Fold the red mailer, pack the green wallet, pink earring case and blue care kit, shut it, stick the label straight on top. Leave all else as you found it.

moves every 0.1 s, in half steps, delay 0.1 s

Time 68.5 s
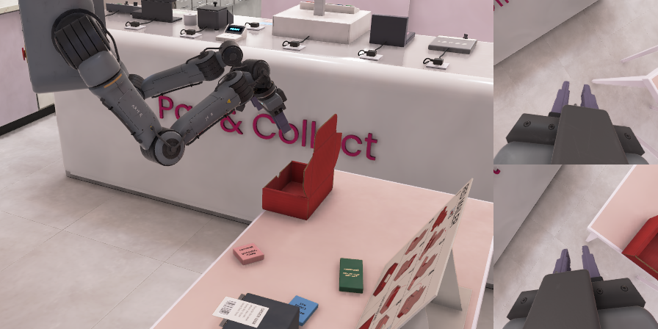C525 R534671680544589516535500406026e449657614 L514671731544588516535500406026e407657725

B497495516
hold
hold
hold
hold
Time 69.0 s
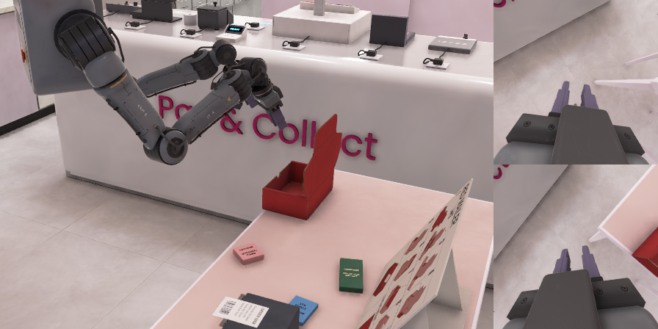C525 R532671685543588519540500408026e450657615 L510671736543588519540500408026e403657724

hold
hold
hold
R495500452500514500540
R491500402500528498540
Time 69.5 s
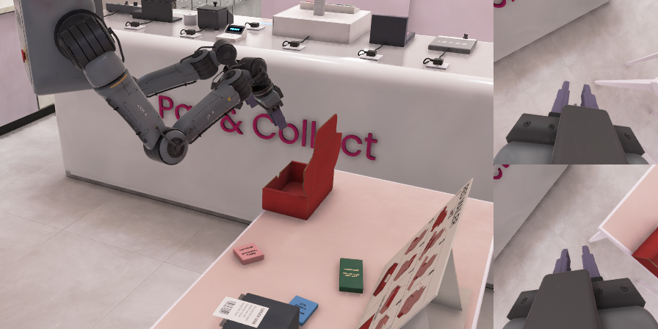C525 R532671684543588519539500408026e450657615 L510671736543588519540500408026e403657724

R487502381502534496540
R488502385504534494540
R488502391506534492527
R490500390506532492500
R490500386504532494500
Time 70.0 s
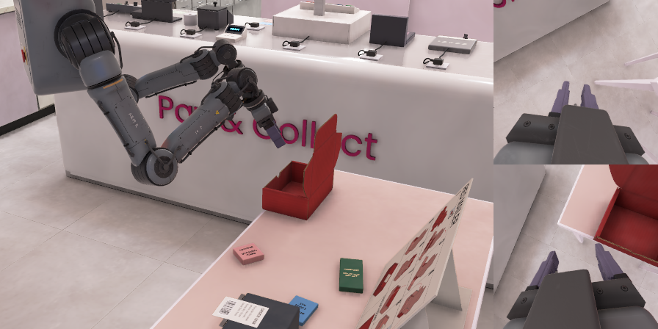C525 R529671656551586508511502401073e445662591 L510671736543588519540500408026e403657724

R488500385502534496500
R488500387502534498500
R488502387502534498500
R486502387500534498500
R486500387500532500500
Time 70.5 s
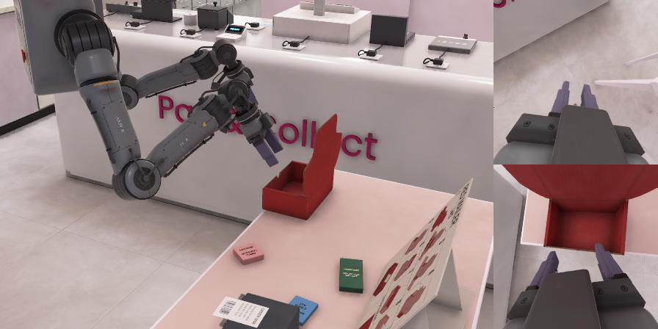C525 R525671621555583492477506403073e438661568 L510671736543588519540500408026e403657724

R486500387500532500500
R486502387498534500500
R486502387498534500500
R488502387500534502500
R490502386500534502500
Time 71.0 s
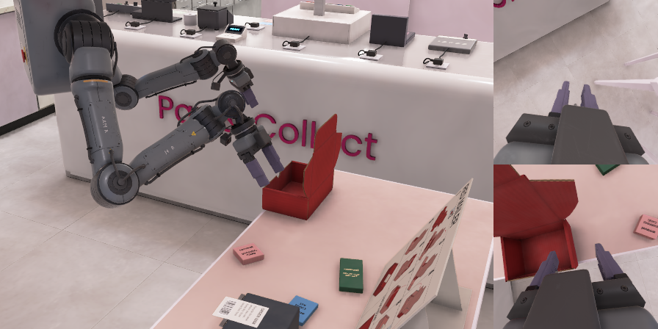C525 R521671590549583475448506415073e428656553 L510671736543588519540500408026e403657724

R498502386498536502500
R508502387498536502500
R518502389500536504500
R528504392500536506500
R538504398500536506500
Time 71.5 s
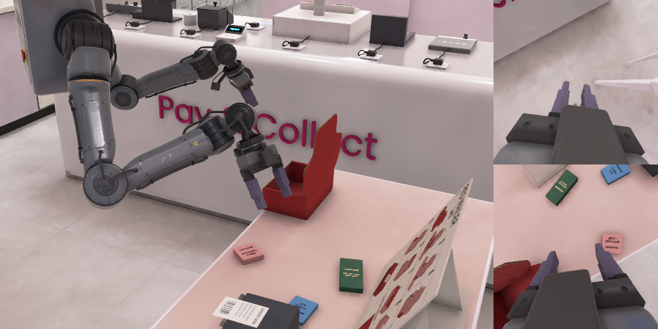C525 R522672562538585462424504435073e424655549 L510671736543588519540500408026e403657724

R551504403500536508500
R561506410502534508500
R570510420500534504500
R578514432500536502500
R587520447500538500500
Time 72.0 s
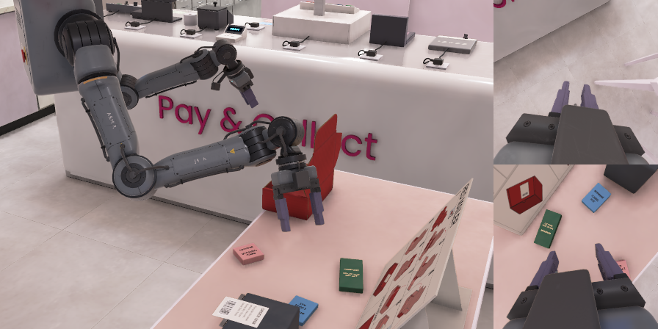C525 R536674536518587454407500464073e441651552 L510671736543588519540500408026e403657724

R592526467498536498500
R589530487498532498500
R582530501498530498500
R561522509498520498500
R531508508500508498500e531474520
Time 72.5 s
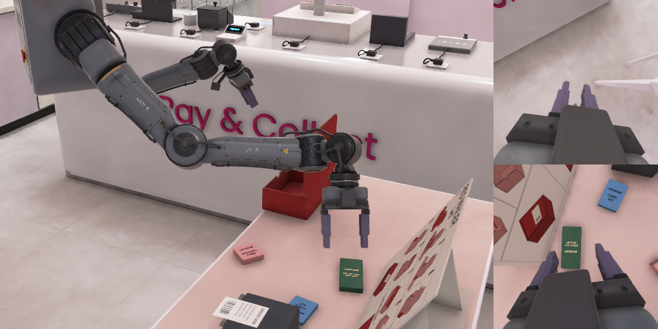C525 R561682528500587450400499499073e470636563 L510671736543588519540500408026e403657724

R508504504500502498500
hold
hold
hold
R502506498500500500497
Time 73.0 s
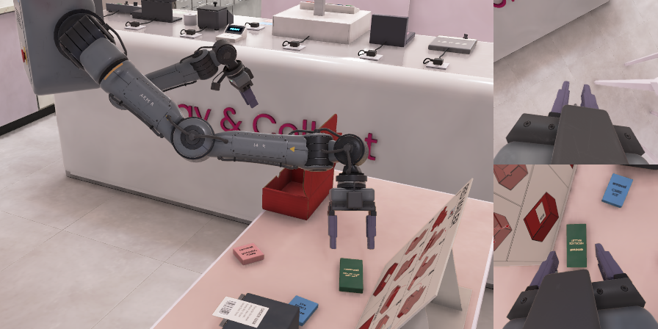C525 R563682528500587450400500501073e474633566 L510671736543588519540500408026e403657724

R501536484500500500496
R503562474
R503564482
R502548494
R500526500
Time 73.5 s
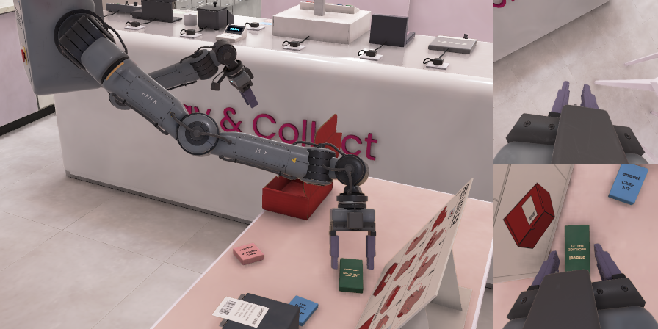C525 R563694524499587450400500501069e477631569 L510671736543588519540500408026e403657724

hold
hold
R502500500500500500497
R500500500500500500496
hold
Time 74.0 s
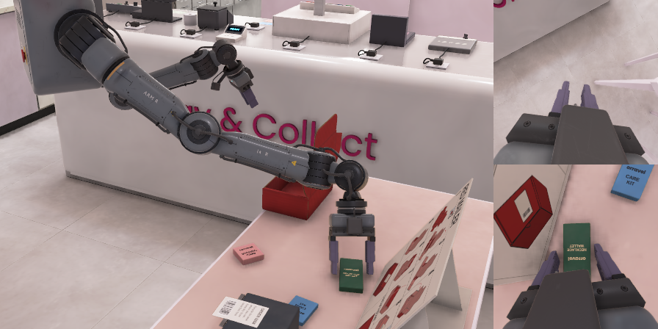C525 R563696524500587450400500501069e477631570 L510671736543588519540500408026e403657724

hold
hold
R502500500500502500497
hold
R500498500500500500497
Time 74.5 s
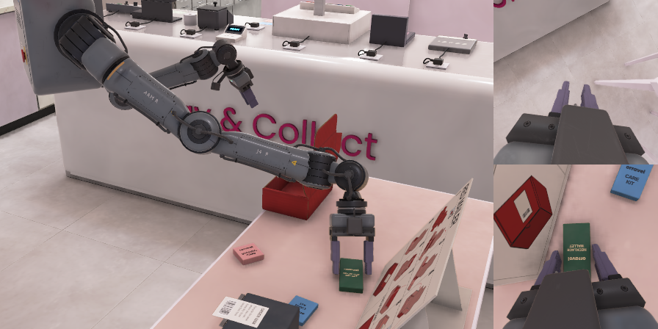C525 R564696524499587450400500502062e478630570 L510671736543588519540500408026e403657724

R498500500
R498502500500500500497
hold
R502500500500500500497
hold
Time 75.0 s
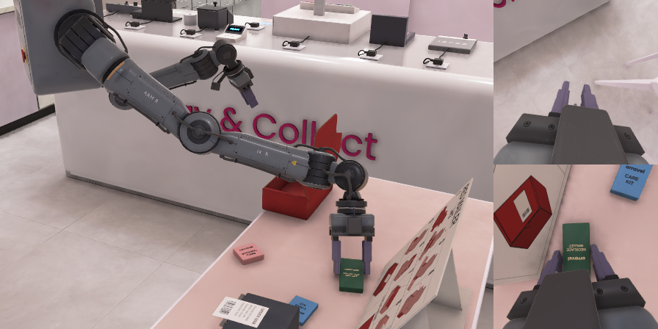C525 R563696524499587450400500502053e478631570 L510671736543588519540500408026e403657724

R500498500500500500497
hold
hold
R500500500500500500497
hold
R500500500500500500496
R500500500500500500509
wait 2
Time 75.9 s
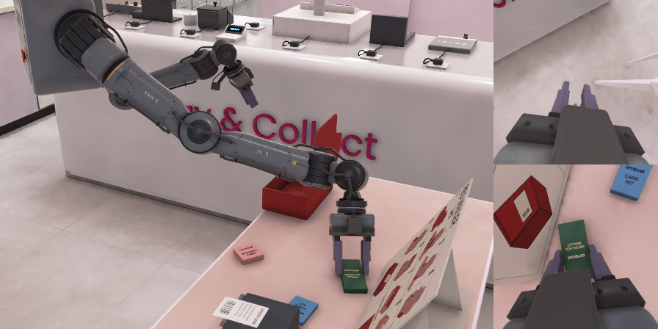C525 R563696524499587450400500502050e478631570 L510671736543588519540500408026e403657724

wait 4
R502500500e509494514
Re515488523
Re517484525
Re519478525
R496486498500496500500e511492517
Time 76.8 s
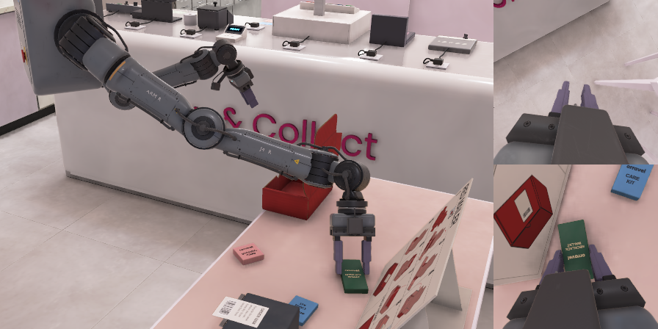C525 R564696524499587450400500502050e480628574 L510671736543588519540500408026e403657724

R490454497498490500500e480528493
R478436495498482500500e448558463
R468442496500470500500e431566446
R460452498500464502500
R460460506500462502500
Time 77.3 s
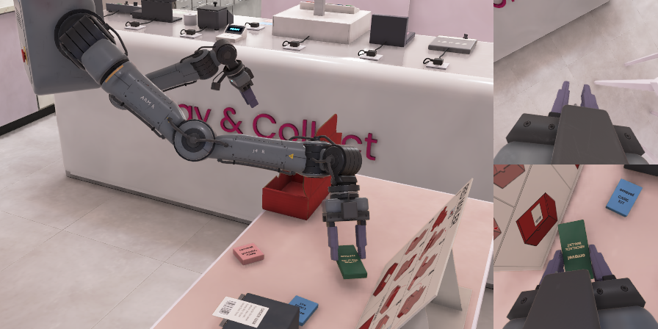C525 R559685524507587450401501487050e472637569 L510671736543588519540500408026e403657724

R463464514500462500500
R461472522500462500500
R462480528500462502500
R462486536500462502500
R464488542500462500500
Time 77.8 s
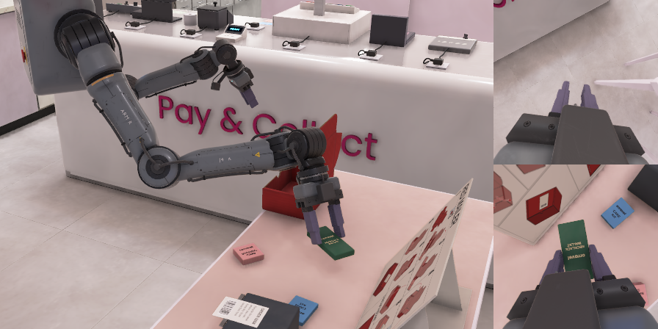C525 R549676528524587456412500452050e453649560 L510671736543588519540500408026e403657724

R465492548500462500500
R465494550500462500500
R465496552500462500500
R463496554500462500500
R463498556500462500500
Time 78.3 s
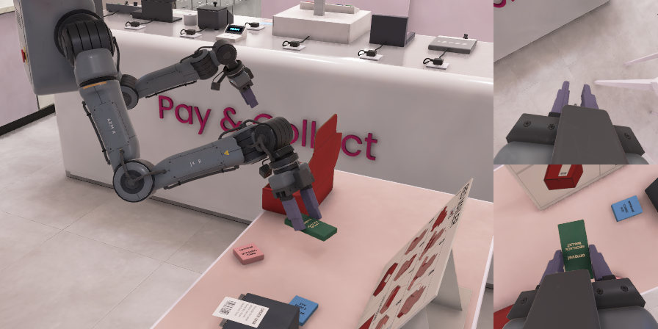C525 R539674541538587468435501424050e438659565 L510671736543588519540500408026e403657724

R463498556500462500500
R463498554498462500500
R465496554498462500500
R465496556500464500500
R465496556500464498500
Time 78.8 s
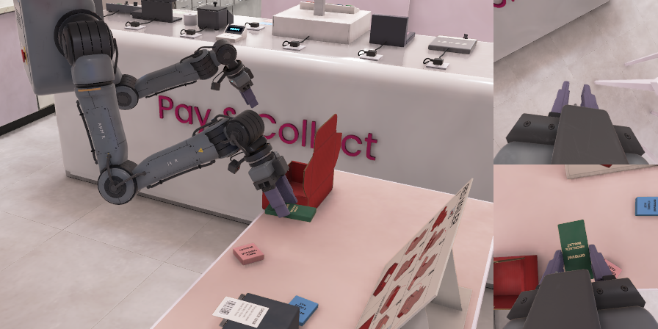C525 R528673557548586483467500406050e426667579 L510671736543588519540500408026e403657724

R467496554498462496500
R473498556498462496500
R479498555498462496500
R487498555498462496500e498496566
R495498554498462496500
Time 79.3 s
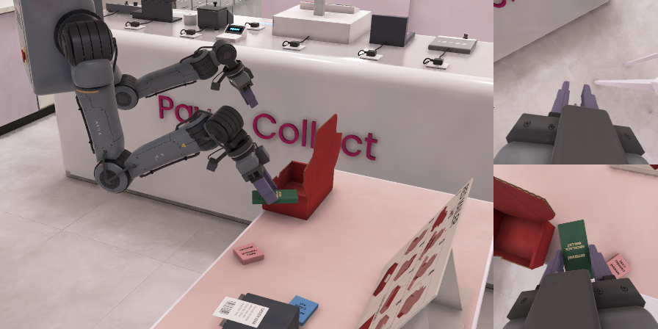C525 R520672572553585500503499400050e419669602 L510671736543588519540500408026e403657724

R503498554498462496500
R511500555498462498500
R519502555498464500500
R525502553498462502500
R531502552498462504500
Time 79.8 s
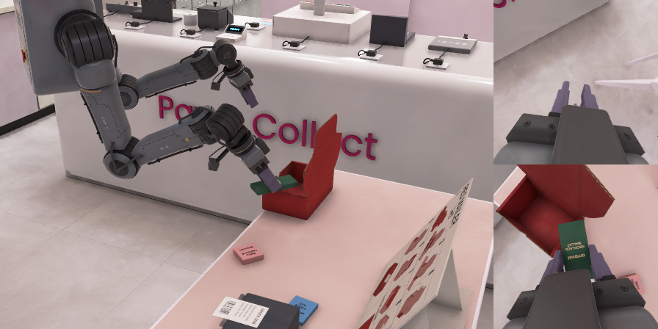C525 R521672587552584518538496407050e423666616 L510671736543588519540500408026e403657724

R535502552500462504500
R537502552500462504500
R537502552500464504500
R537504552500462504500
R537504552500462504500
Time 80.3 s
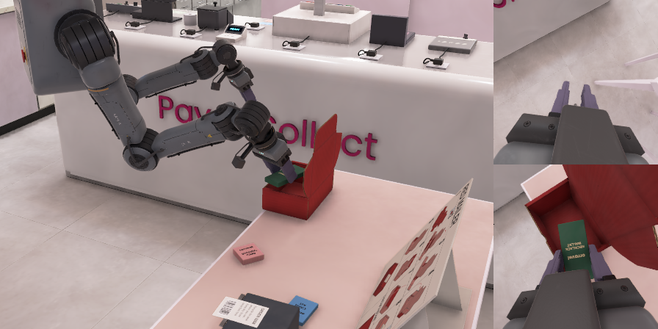C525 R530673600540585533566498425050e436662619 L510671736543588519540500408026e403657724

R537510550500464504500
R535528546500466502500
R526554537500474500500
R513584519500486500500
R502594504
